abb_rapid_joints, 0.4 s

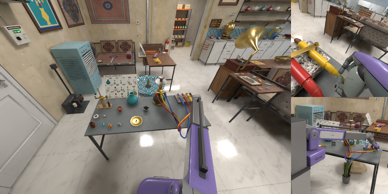R joints 21 80 300 -20 -45 62, 879 -349 50, 28 14 -95, 38 -92 -3, 0, tips 17 38 103, 19 58 106, 7 32 70, -8 29 64, -17 31 57. Torso joints 629. Base. Camera 42 175 858, 76 4 -65, 5 -100 0
MoveAbsJ [21.4,80.4,299.5,-20.1,-45.2,62.2], vmax, fine, tool0;
g_MoveTo 0.0;
Set_thumb [16.7,37.9,103.1];
Set_index [18.6,58.2,105.7];
Set_middle [7.0,32.5,69.6];
Set_ring [-7.7,29.0,64.4];
Set_little [-17.0,31.1,56.7];
Set_torso [629.2];
Set_base [0.0,0.0,0.0];

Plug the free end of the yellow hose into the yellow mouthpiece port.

MoveAbsJ [21.5,80.5,300.3,-19.9,-45.1,61.9], vmax, fine, tool0;
g_MoveTo 3.9;
Set_thumb [17.9,29.6,104.4];
Set_index [17.6,66.2,104.4];
Set_middle [6.0,34.4,82.0];
Set_ring [-8.2,31.0,77.1];
Set_little [-18.3,31.9,70.0];
Set_base [-0.1,0.0,0.0];
